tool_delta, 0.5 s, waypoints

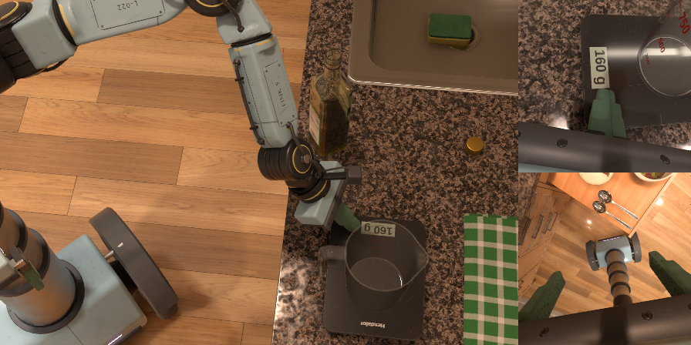R -364 892 272, 0 100 0, -79 0 -62, 110. L 104 1279 540, 55 81 -21, -37 1 -93, 0. Camera 1314, -4 89 45, 100 5 0

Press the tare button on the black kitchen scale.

R500500500 L505496478504504498514
